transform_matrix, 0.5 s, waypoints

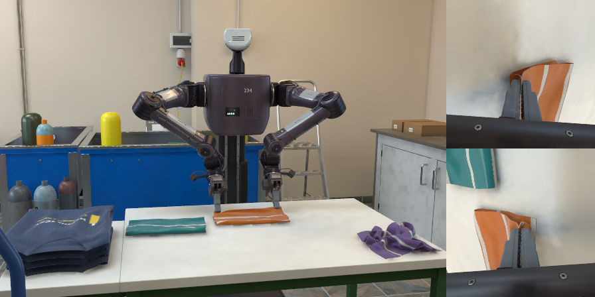R 440 -142 828, 60 0 -80, -80 0 -60, 2. L 426 95 827, 60 -1 -80, 80 0 60, 2. Base. Camera 2183 -396 1349, -98 15 -16, 15 99 0
right matrix: -0.006 -0.796 0.605 0.440 -1.000 0.004 -0.004 -0.142 0.001 -0.605 -0.796 0.828; gripper: 0.002
left matrix: 0.006 0.800 0.599 0.426 1.000 -0.003 -0.007 0.095 -0.004 0.599 -0.800 0.827; gripper: 0.002
base: 0.000 0.000 0.000

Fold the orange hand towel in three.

right matrix: -0.006 -0.775 0.632 0.424 -1.000 0.003 -0.006 -0.144 0.003 -0.632 -0.775 0.826; gripper: 0.000
left matrix: 0.007 0.771 0.637 0.422 1.000 -0.006 -0.005 0.096 0.000 0.637 -0.771 0.827; gripper: 0.000
